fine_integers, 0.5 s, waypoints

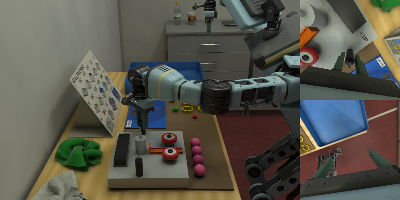R 380 -486 294, 0 0 -100, 0 -100 0, 110. L 637 279 98, 0 1 -100, 71 -70 -1, 31. Base. Camera 413 1374 728, 15 -89 -42, -99 -16 -3
37986,-48621,29378,-31412,3,-6,11000,63702,27854,9789,-28938,-12073,4,3139,0,0,0

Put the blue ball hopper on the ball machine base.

37982,-48623,29378,-31413,3,-6,11000,63617,27190,15216,-28942,-12074,1,3139,0,15,0
